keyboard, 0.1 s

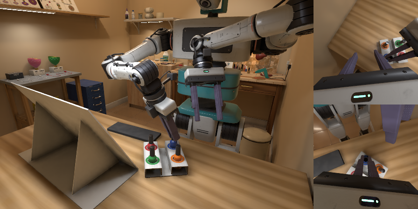R 61 335 576, 36 91 21, 51 0 -86, 15. L 174 259 565, 6 87 -48, -100 2 -9, 66. Camera 413, 0 35 94, 100 0 0

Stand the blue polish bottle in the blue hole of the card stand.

R> f3 z13
